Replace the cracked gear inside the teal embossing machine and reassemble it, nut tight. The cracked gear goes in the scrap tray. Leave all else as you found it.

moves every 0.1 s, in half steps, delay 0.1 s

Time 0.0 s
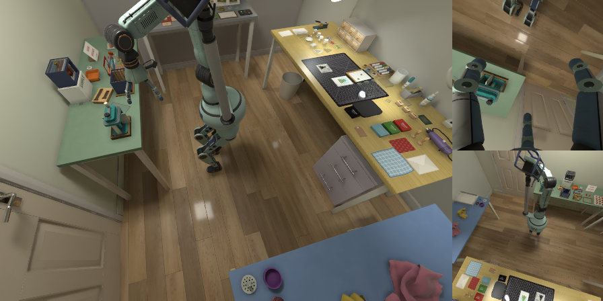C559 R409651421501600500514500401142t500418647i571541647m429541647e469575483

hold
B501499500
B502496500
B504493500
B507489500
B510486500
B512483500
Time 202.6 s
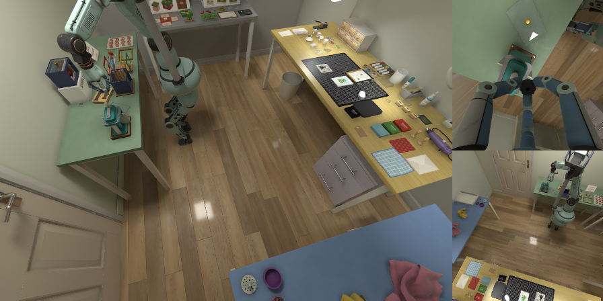C559 R340671448500600501594500534022t500481646i517509646m483510646e368589528

R502496410498420501500
R501516415500430500500
R502542431500444500500
R499562452498460501500
R499562475498476501500
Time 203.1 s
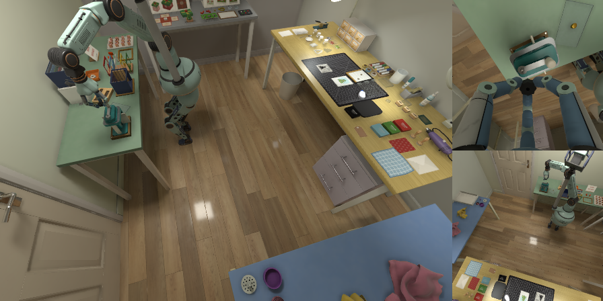C559 R340679427500600501558499581022t500481646i517509646m483510646e365602510

R500554492498490501500
R499538498
R500522500
R500510500
hold
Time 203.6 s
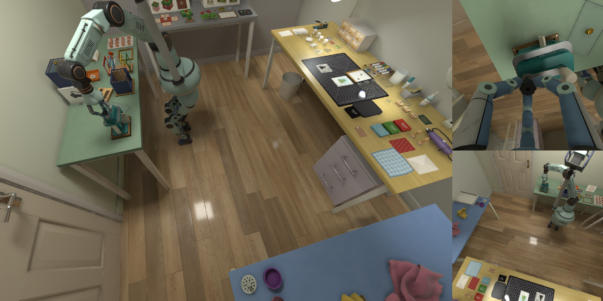C559 R340688426500600500555500584022t500481646i517509646m483510646e365604508

hold
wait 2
R499502502500490500500i489494494m509496496
R499504502500482500500
R499510502500486500500
R500514500
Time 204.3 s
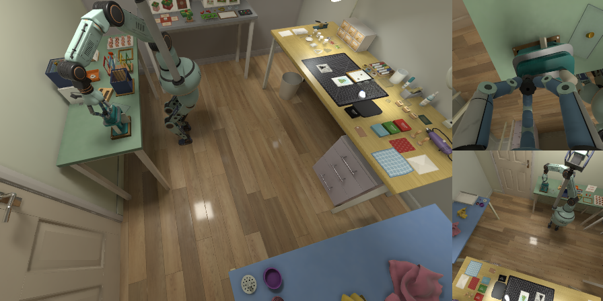C559 R340688427500600500548500588022t500481646i516509646m483510646e364604508

R500516500
R500514500
R500508500
hold
hold
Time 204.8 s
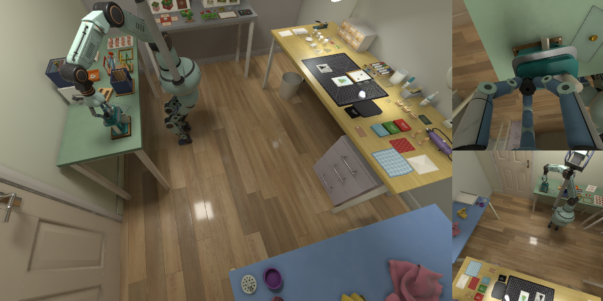C559 R340691427500600500547500588022t500481646i516509646m483510646e364605507

R500504500500510500500t500511495i485492492m514493494
R500502500500522500500t500513494i483491491m516493492
R500502500500536500500m516492492
R500504500500554500500
R500502500500580500500
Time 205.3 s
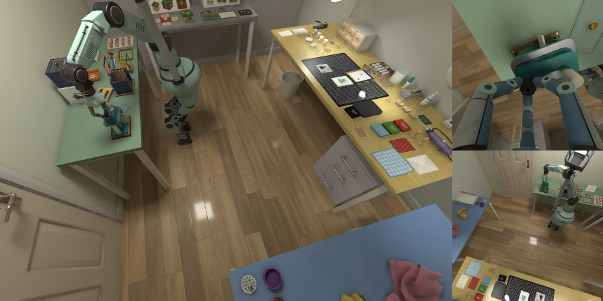C559 R340691426500600500569500573021t500482646i516509646m484510645e364605507

R500502500499606498500
R500502500499616498500
R501502502500618500500
R500502500500620500500
R500502500499620498500
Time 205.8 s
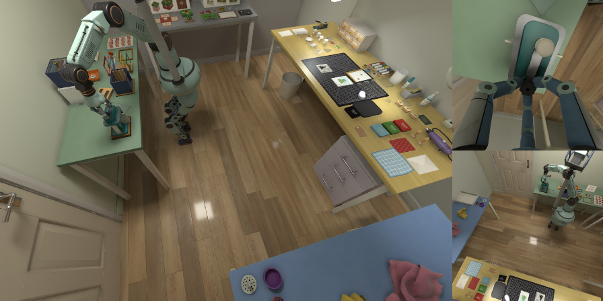C559 R340691427500600500597500476021t500482646i516509646m484510645e364605507

R500502500499620498500
R500502500499620498500
R500502500500618500500
R500502500500620500500
R500502500499620498500
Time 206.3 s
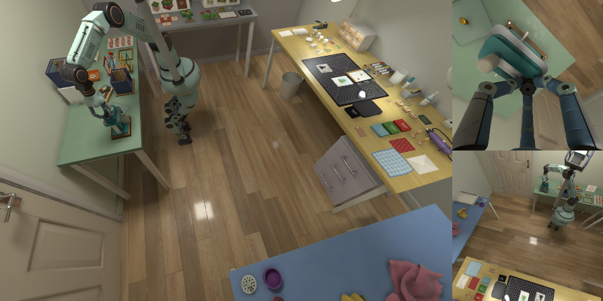C559 R340691427500600500520500402021t500482646i516509646m484510645e364605507

R500500500498618499500
R500500500498618501500
R500500500500618500500
R500500500499618498500
R499500498498618499500
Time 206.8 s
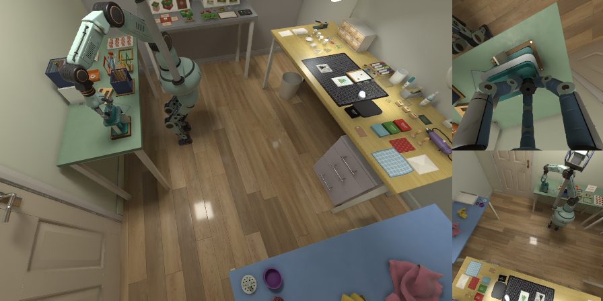C559 R340691427500600500421500439021t500482646i516509646m484510645e364605507

R500500500498618501500
R500500500500618500500
R499500498499620498500
R498500499498618499500
R498500501498620501500
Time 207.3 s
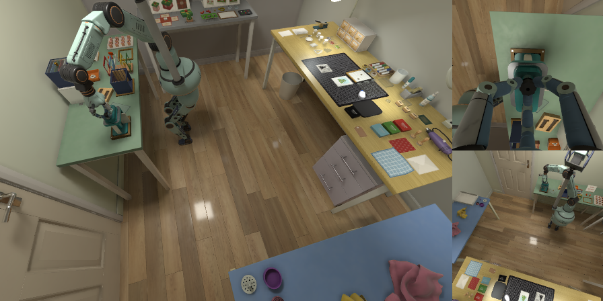C559 R340691427500600500411500545021t500482646i516509646m484510645e364605507

R500500500500618500500
R498500501499618498500
R498500501498614499500
R498500501500590500500
R498500501500560500500
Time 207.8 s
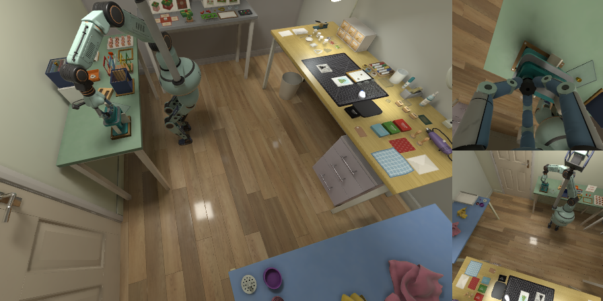C559 R340691427500600500493500600021t500482646i516509646m484509645e364605507

R498500501500532500500
hold
hold
R498500501500496500500t500509496i486494493m511494495
R498498501500492500500t500503499i495498498m504498499
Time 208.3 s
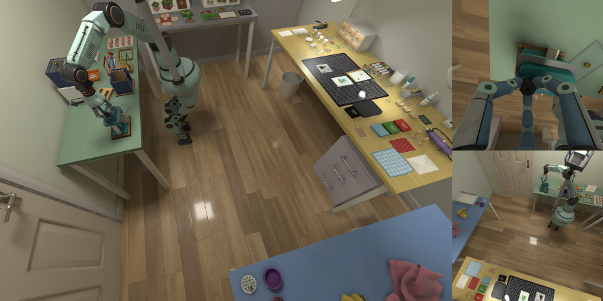C559 R340691427500600500507500600022t500482646i516509646m483509646e364605507

R498498501500488500500t500499500i501500500m499501500
R500500500500482500500t500497500i503501500m498502500
R500500500501466502500t500495500i505502500m497503500
R500500500501446502500t500494500i506503500m496503500
R500500500500420500500i504502500m497502500
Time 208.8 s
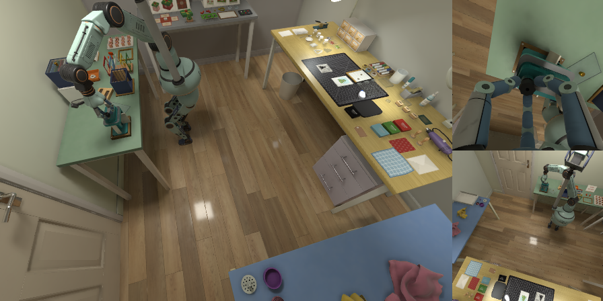C559 R340691427500600500479500598032t500476646i521512646m479512646e364605507

R500500500500396500500
R500500500500384500500
R500500500502382501500
R500500500502380501500
R500500500500382500500
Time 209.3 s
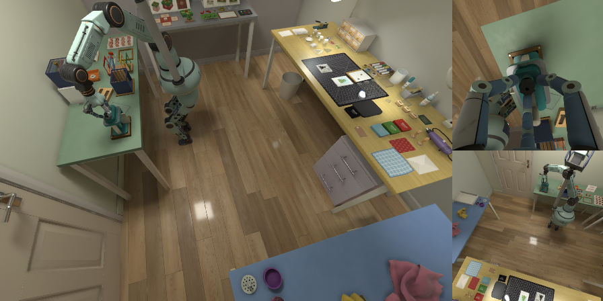C559 R340691427500600500404500529036t500474646i523513646m478513646e364605507

R500500500500384500500
R500500500501382502500
R500500500501382502500
R500500500502382499500
R500500500502382499500
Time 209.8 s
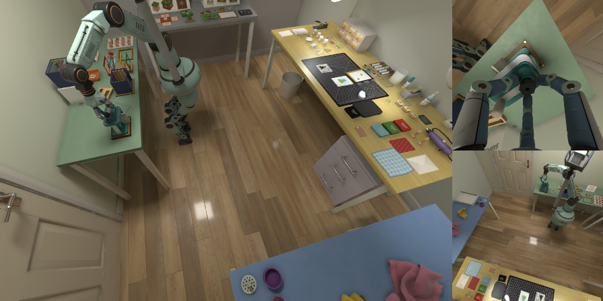C559 R340691427500600500432500427036t500474646i523513646m478513646e364605507

R500500500501382502500
R500500500501382502500
R500500500502382499500
R500500500502382499500
R500500500501384502500
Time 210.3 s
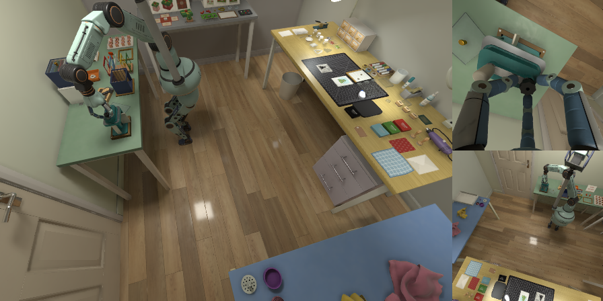C559 R340691427500600500536500407036t500474646i523513646m478513646e364605507

R500500500501382502500
R500500500500380500500
R500500500500380500500
R500500500501382502500
R500500500501382502500
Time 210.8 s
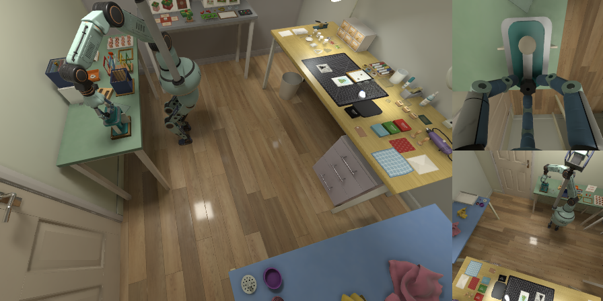C559 R340691427500600500600500491036t500474646i523513646m478513646e364605507

R500500500501382502500
R500500500501382502500
R500500500502386501500
R500500500502412499500
R500500500500440500500
